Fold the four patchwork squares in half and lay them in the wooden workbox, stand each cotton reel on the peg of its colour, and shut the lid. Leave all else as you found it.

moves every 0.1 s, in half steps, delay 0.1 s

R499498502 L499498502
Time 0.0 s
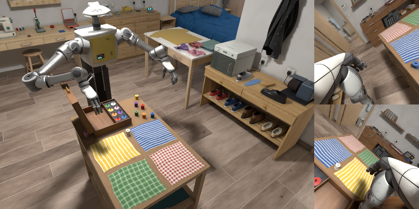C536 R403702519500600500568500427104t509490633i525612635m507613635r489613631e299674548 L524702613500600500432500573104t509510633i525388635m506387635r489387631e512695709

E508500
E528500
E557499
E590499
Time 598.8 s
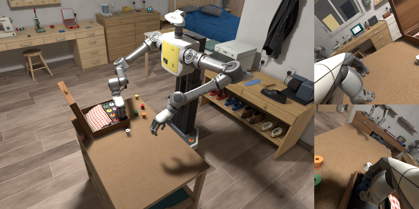C536 R439742551500600500540500408026t515529634i526571635m507571636r489564632e426695661 L504714481489599500578509562050t513482634i525417636m507417635r489416631e610633518

Rt500498500i500503500m500503500r500503500
Rt499495500i500506500m500507500r500508500
R501496503t499492500i500509500m500510500r500513500
R501488503t499494500r500513500
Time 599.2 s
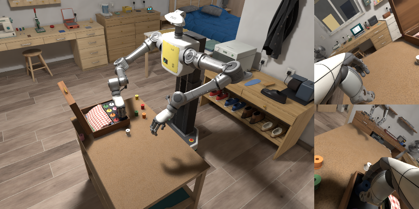C536 R439742551500600500540500408031t515526634i526574635m507574636r489568632e426695661 L504714481489599500578509562050t513482634i525417636m507417635r489416631e610633518

R501478503i499504500m500504499r500509500
R501466503
R501456503
R504450493498502499500
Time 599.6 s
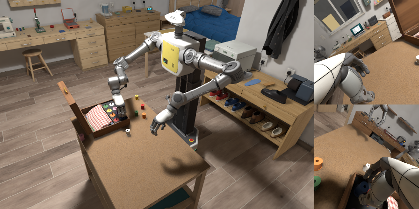C536 R439738551500600500540500408044t514520634i525581635m507582635r489582632e425694661 L504714481489599500578509562050t513482634i525417636m507417635r489416631e610633518

R511450481500506500500
R519460465500510500500
R523474451500514500500
R527490441500518500500
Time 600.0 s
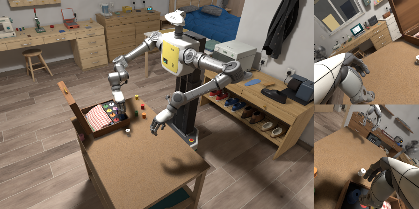C536 R440728547500600500536500407045t514520634i525581635m507582635r489582632e425689656 L504714481489599500578509562050t513482634i525417636m507417635r489416631e610633518

R527500441500520500500
R528508444499522502500
R527516446497524501500
R527524446497522501500
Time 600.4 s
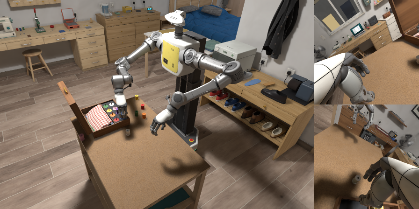C536 R446728534501600501523501403045t514520634i525581635m507582635r489582632e432688645 L504715481489599500578509562050t513482634i525417636m507417635r489416631e610633518

R525532449499518502500
R522542457499510502500
R518550466
R510558478
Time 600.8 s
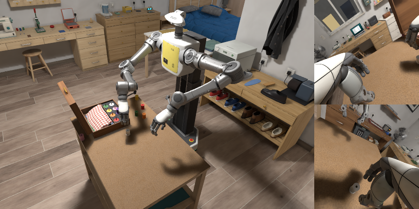C536 R451735523501600501511501401045t514520634i525581635m507582635r489582632e442690635 L504714481489599500578509562050t513482634i525417636m507417635r489416631e610633518

R508562488e528510483
R504558498e514500490
R501548503e506494492
R499536504e504494493
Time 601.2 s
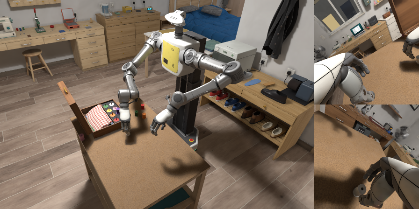C536 R453748519500600500511500401045t514520634i525581635m507582635r489582632e447691632 L504714481489599500578509562050t513482634i525417636m507417635r489416631e610633518

R499526504e506496492
R501514503
hold
hold
